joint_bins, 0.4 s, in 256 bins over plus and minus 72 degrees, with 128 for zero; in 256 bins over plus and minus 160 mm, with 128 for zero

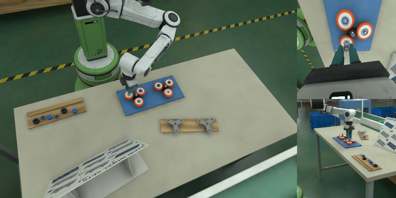R joints -74 76 104 126 -71 -87 28, 630 48 92, 0 0 -100, 99 13 0, 21. Torso joints 461. Base. Camera 1234 -175 1041, -45 27 -85, 39 92 8

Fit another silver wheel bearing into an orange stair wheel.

128 125 133 125 133 131 130 0 128 128 128 128
